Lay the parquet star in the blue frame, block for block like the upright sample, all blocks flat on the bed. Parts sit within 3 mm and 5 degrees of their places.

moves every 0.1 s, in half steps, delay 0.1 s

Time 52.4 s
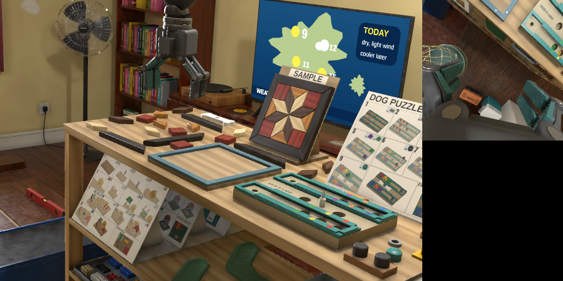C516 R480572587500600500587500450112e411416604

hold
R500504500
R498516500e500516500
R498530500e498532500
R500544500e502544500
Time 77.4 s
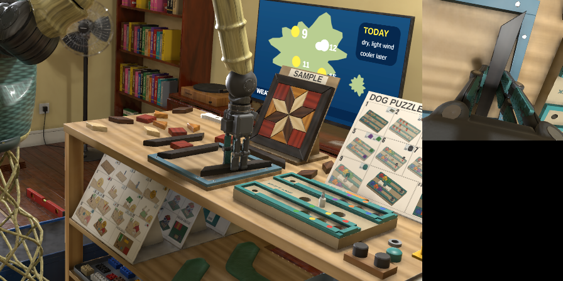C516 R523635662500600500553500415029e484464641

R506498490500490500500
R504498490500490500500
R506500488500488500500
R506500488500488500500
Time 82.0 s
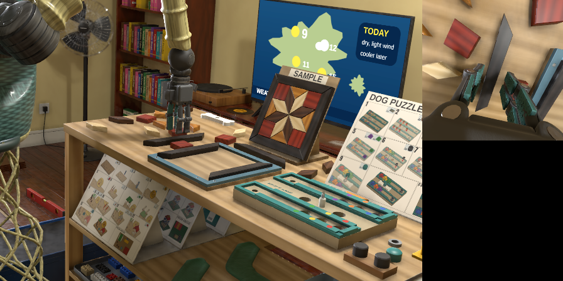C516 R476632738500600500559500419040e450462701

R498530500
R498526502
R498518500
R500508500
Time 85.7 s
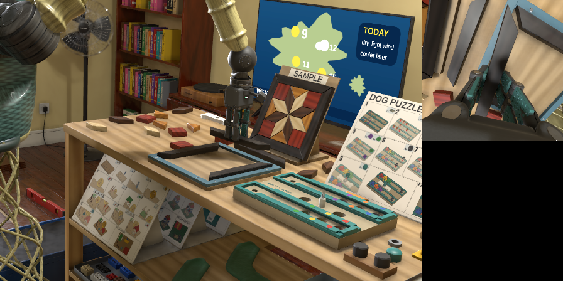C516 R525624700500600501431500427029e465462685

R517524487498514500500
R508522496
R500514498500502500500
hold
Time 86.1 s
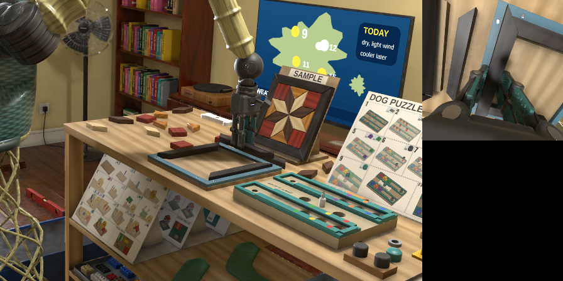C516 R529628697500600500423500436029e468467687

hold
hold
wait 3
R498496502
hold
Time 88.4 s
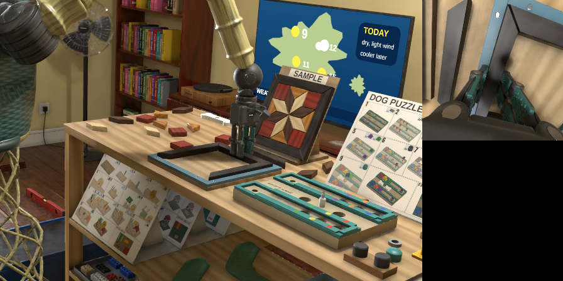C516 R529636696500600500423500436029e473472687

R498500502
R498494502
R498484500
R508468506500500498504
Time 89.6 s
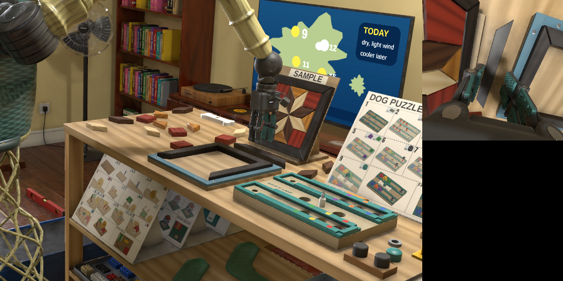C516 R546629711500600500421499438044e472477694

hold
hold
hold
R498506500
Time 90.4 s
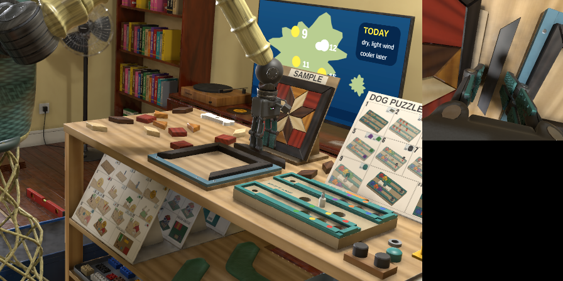C516 R546634711500600500421500438044e474481695

R498518500
R498508500
hold
hold
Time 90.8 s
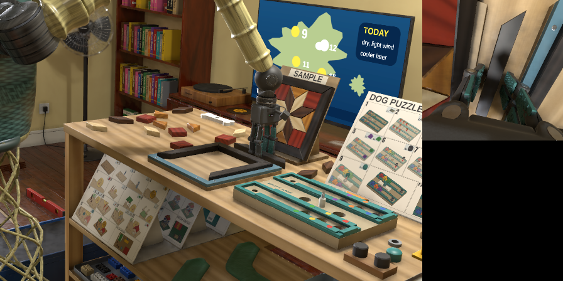C516 R546639711500600500421500438044e476484696

R500500500500500500460
R500500500500500500460
R500498500500500500460
hold
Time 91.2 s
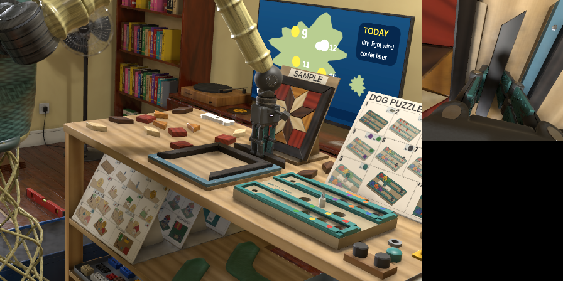C516 R546639711500600500421500439029e476484696

R498496500
R498486500
R496472500
R488450492
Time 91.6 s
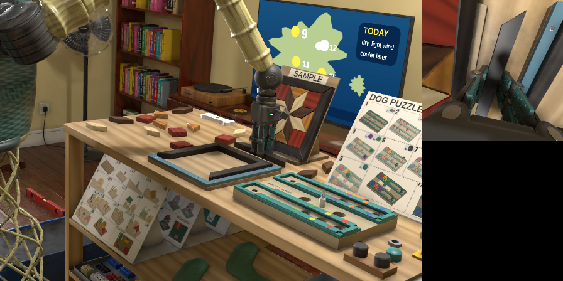C516 R546638711500600500421500438029e476483695

R475434479
R451436462
R432454445
R423476435
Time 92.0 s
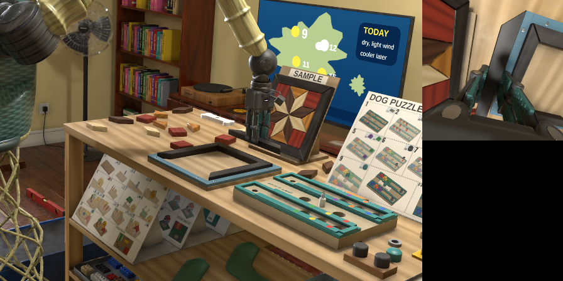C516 R539626705501600500421501438029e469472691

R419490433500498502500
R417498433
R417500433
R417500433
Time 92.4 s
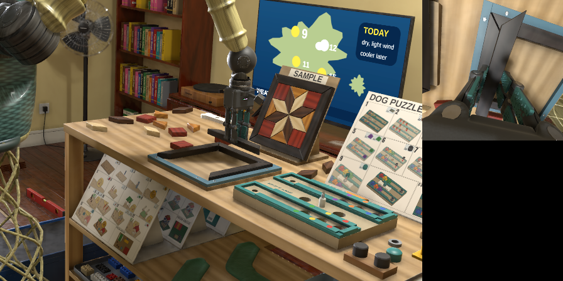C516 R521623691500600501422501438029e465460682

R419500433498498500500
R419500433
R419500433
R422502437
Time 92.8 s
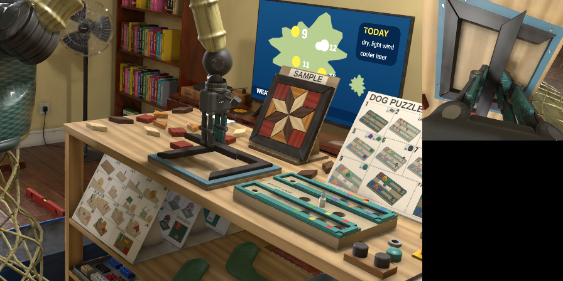C516 R504623676501600500422501437029e462453672

R430506443500498502500
R440514452
R451520462
R471524477
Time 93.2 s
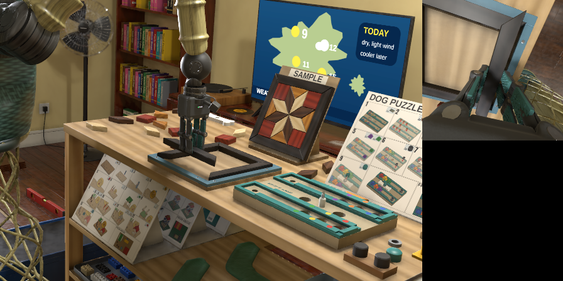C516 R489626664500600501423501436029e463450661

R486524489
R496514498
hold
hold
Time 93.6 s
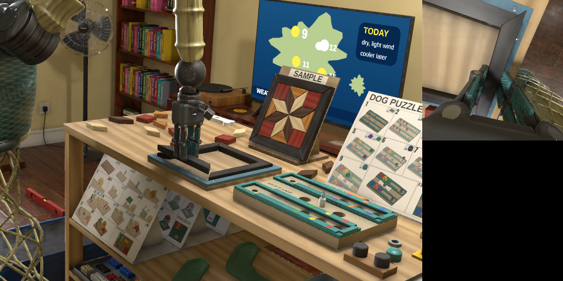C516 R487630662500600500423500436029e468453658

R498504498
R500512498
R502518500
R504516502
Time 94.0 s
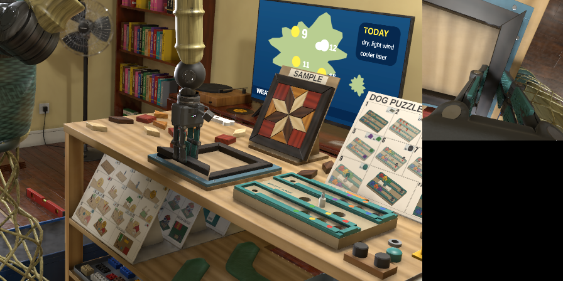C516 R487631661500600500423500436029e469454658

R502514502
R498514500
R496514498
R498510498
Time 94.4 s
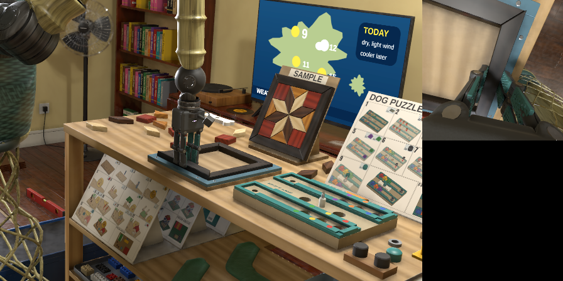C516 R487635662500600500423500436029e473457658

hold
R498500500
hold
hold
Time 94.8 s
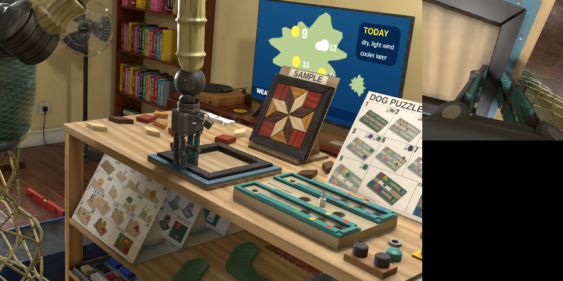C516 R487636661500600500423500436029e474458658

R498500500500500500511
hold
hold
hold
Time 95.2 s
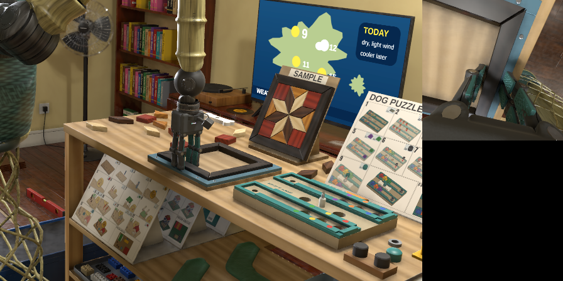C516 R487636661500600500423500436040e474458658

R500496502
R500486502
R498476502
R498480502
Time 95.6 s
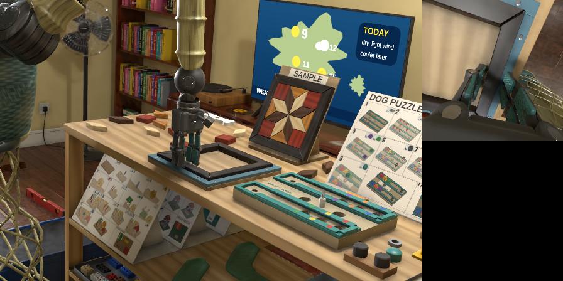C516 R487634661500600500423500436040e473457658

hold
Re502500494
hold
Re502500490
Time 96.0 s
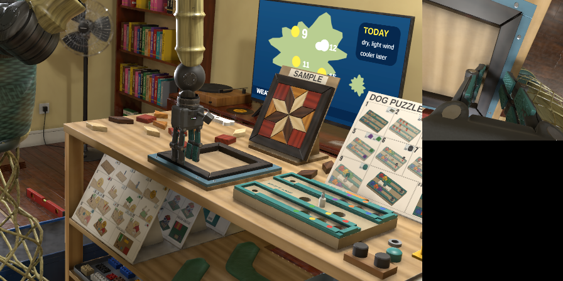C516 R487633662500600500423500436040e471455658

hold
Re502500492
R498498504500500500513
R491482528500496500500e482486511
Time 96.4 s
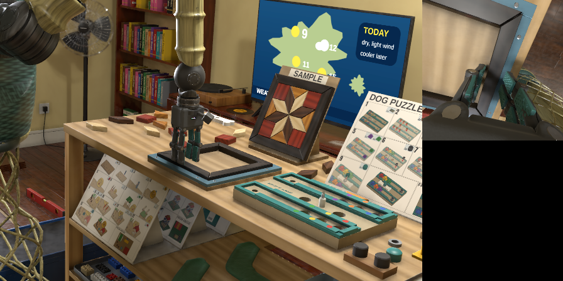C516 R486633662500600500423500436040e471455656

R480466559500494500500e457472532
R469468587498490500500e450476556
R462482601498488500500e455488572
R464494607500488500500e459498576
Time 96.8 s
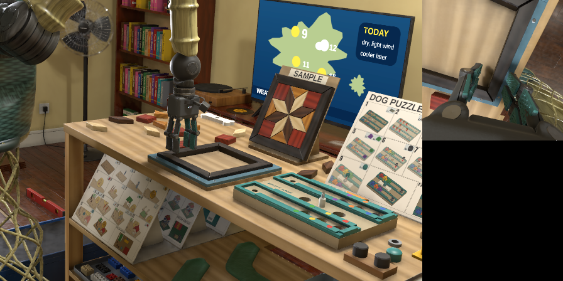C516 R483628673500600500426500433053e464451663

R464500607502488500500
R462500607502488500500
R462498607502488500500
R462500609502486502500
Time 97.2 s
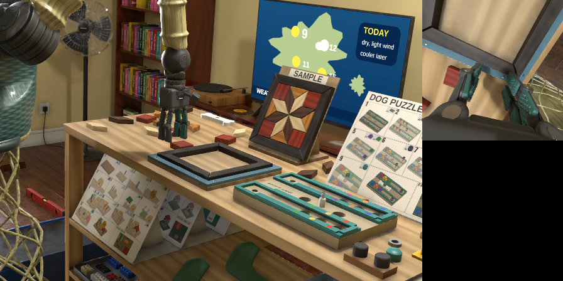C516 R474627699501600499433500426053e454451681

R464502607502486502500
R466500609502488500500
R464498609502488500500
R462498609502488500500
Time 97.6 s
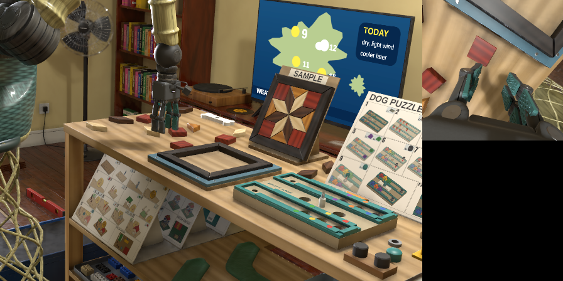C516 R466627722501600500441500420053e444453695

R462500607500488500500e466516547
R464502603500488502500
R468504597502488502500
R471508587502490500500
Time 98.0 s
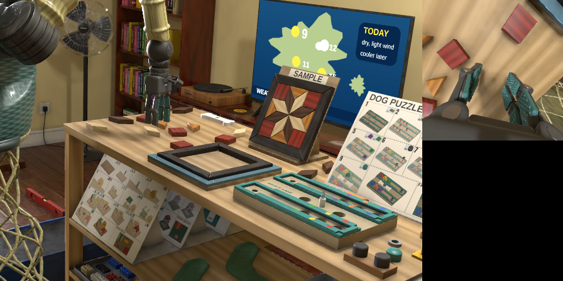C516 R458627744500600499448499414053e435456706

R473510573502492500500
R482516549502494500500
R493522526
R500516508
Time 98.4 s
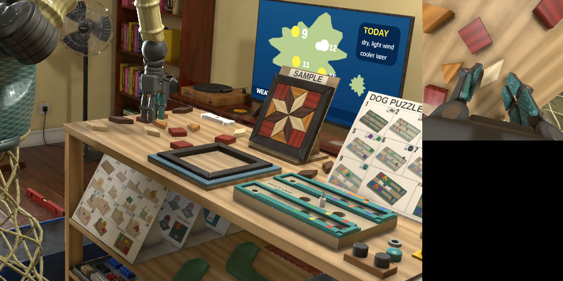C516 R453629757500600499453500412053e430461714

R500504502
hold
hold
hold
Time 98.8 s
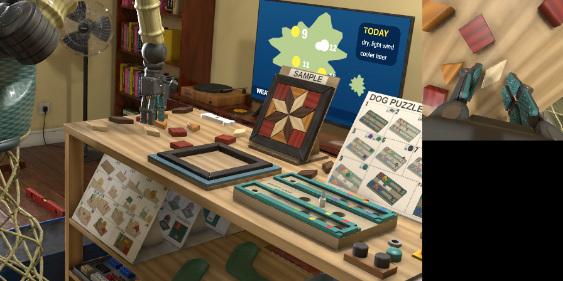C516 R453631759500600500453500412053e431463716

hold
R500500498
R500500498
hold
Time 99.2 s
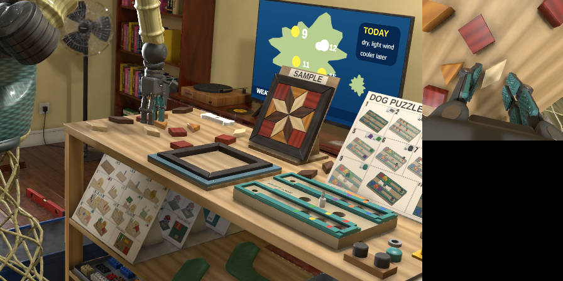C516 R453631758500600500453500412053e431463716

hold
R500508500
R500518500500498500500
R500528500
R500532500
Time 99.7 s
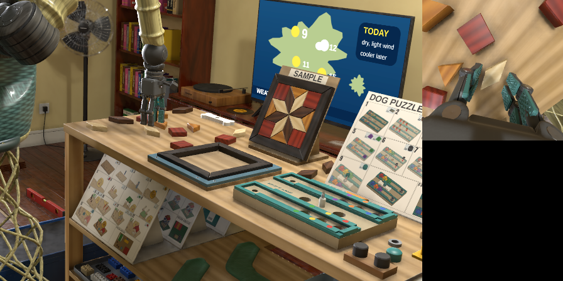C516 R453633758500600500453500412053e432464717

R498526500
R498518498
R500508500
R500504500
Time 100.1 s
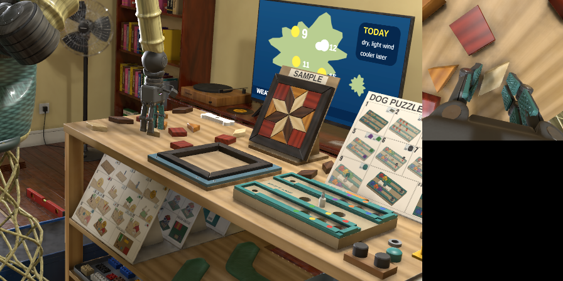C516 R453639758500600500454500411053e433468720

hold
hold
R500498502500500500460
R500498500500500500460
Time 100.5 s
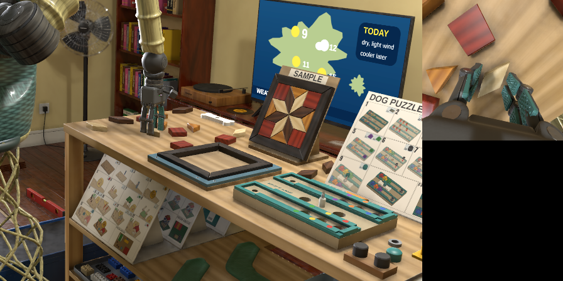C516 R453640758500600500454500411053e433469720

R498500500500500500460
R498500500500500500490
R500498500500500500490
R500486500500500500490
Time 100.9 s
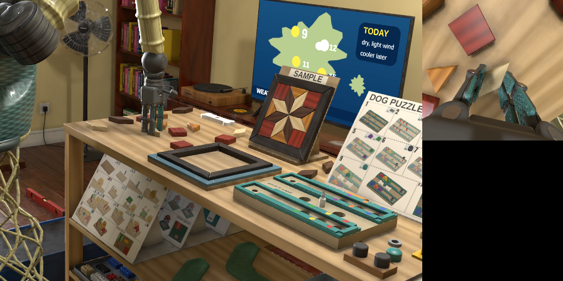C516 R453639758500600500454500411037e433469720

R502468498
R511444484500502500500e500458460
R521432467500504500500e506446442
R542440444500510500500e521450437
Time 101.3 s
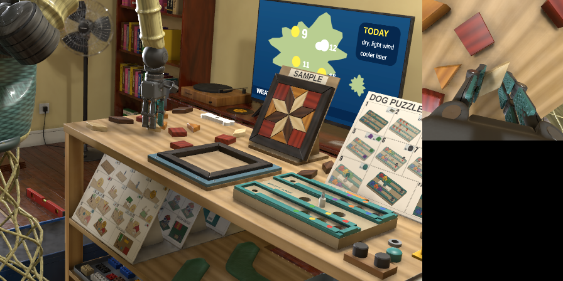C516 R454633757500600500453500412037e432464716

R557460422498514500500
R566482413498514502500
R568496411500514502500
R570498411500516500500
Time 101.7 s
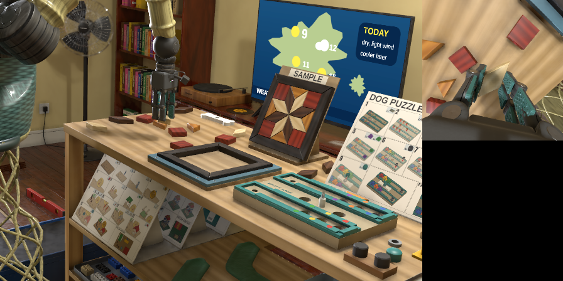C516 R463624744500600500447500415037e439455702

R568498411498516498500
R568498411498516498500
R568500411498514500500e548498440
R568502409498514500500e549498438
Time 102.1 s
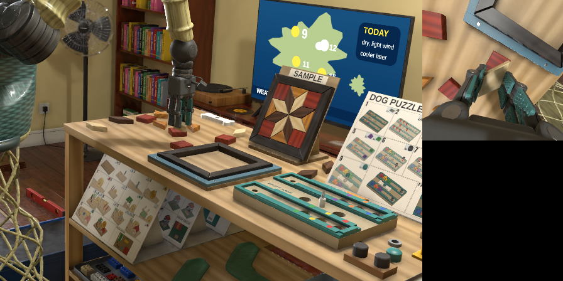C516 R478623725500600500437500422037e450453690

R568502409498516498500e544500442
R563500416500516498500e540502444
R559504424500514500500
R553512432498510500500
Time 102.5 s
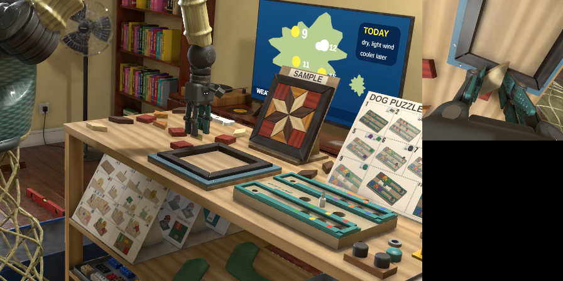C516 R493624705500600500429500430037e461453675

R542518446498508498500
R525524467498506498500
R511524486
R502514496
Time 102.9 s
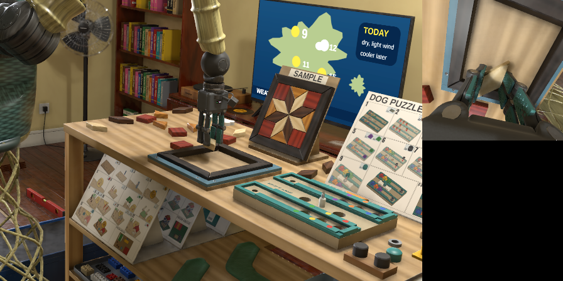C516 R504628691500600500423500436037e468457668

R500504500
hold
hold
hold
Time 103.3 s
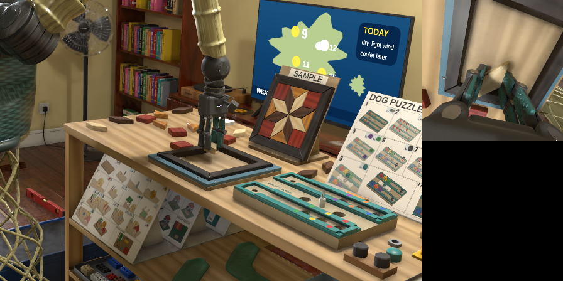C516 R504630691500600500423500436037e469458670

hold
R498498502
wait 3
R498506500
R498512498500502500500
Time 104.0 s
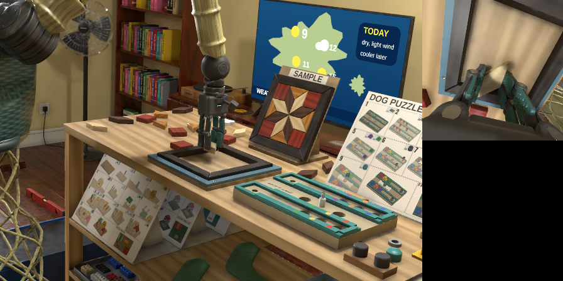C516 R504629691500600500423500436037e469458670

R498516498
R498516500
R498516500
R500516500
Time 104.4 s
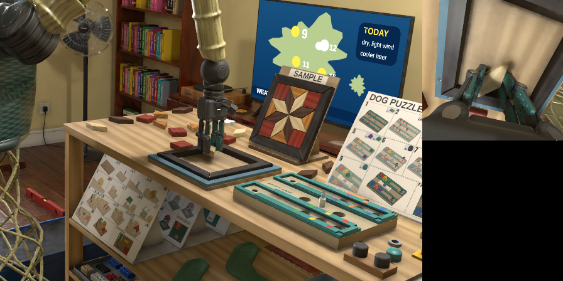C516 R504632691500600500423500436037e471460671

R500516502
R500514502
hold
hold
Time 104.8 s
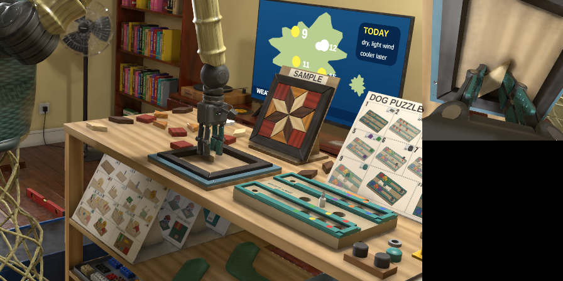C516 R504636691500600499423500436037e473463673

hold
hold
R498500500500500500511
hold
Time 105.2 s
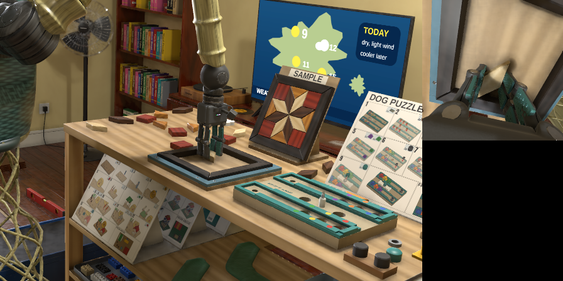C516 R504636691500600500423500436037e473463673

hold
hold
R500496500
R500486500
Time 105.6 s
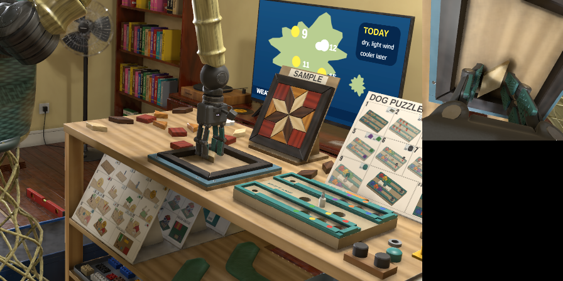C516 R504636691500600500423500436048e473463673

R498476502
R498482502e499488476
Re513496465
Re517502465
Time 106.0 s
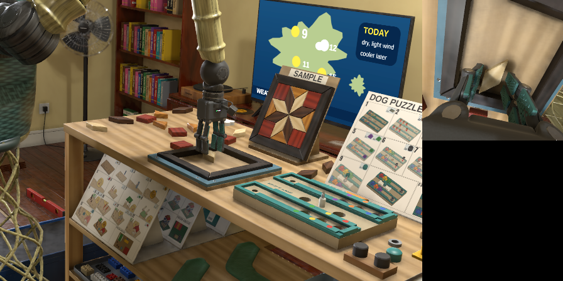C516 R504633691500600500423500437048e472461670

Re515502467
Re517504467
Re517504465
R498498500e517504463
